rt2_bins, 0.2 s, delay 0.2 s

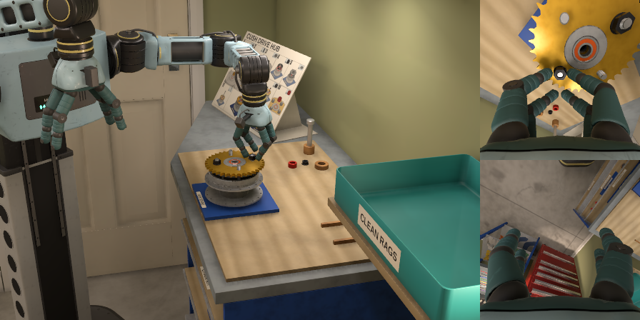R 561 -192 372, 0 0 -100, 0 100 0, 112, tips 19 -66 131, 19 66 131, -19 66 131, -19 -66 131. L 462 342 138, -2 6 -100, -95 -31 0, 20, tips 18 18 131, 19 -18 131, -19 -10 129, -19 9 129. Base. Camera 1507 -717 785, -66 63 -41, 69 72 0

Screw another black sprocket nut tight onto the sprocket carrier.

0 128 128 128 128 128 128 0 128 128 128 128 128 128 128 128 128 128 128 128 125 123 128 128 129 214 198 128 127 128 128 129 128 128 128 128 128 128 128 128 128 128
